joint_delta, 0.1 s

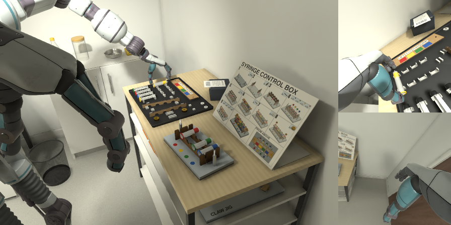R joints 76 68 -35 120 -109 96 -139, 591 -364 534, 0 0 -100, 100 0 0, 119, tips 21 -14 152, 30 130 154, 6 130 155. L joints 22 94 -57 88 46 -19 70, 458 811 54, 0 0 -100, -85 -53 0, 92, tips 21 -2 153, 34 -114 155, 9 -115 154. Torso joints 555. Base. Camera 769 -581 729, -16 82 -54, 99 15 -7

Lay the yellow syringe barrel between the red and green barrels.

R500501500500500500500500 L500484495489473502519501t500500500 B500500500
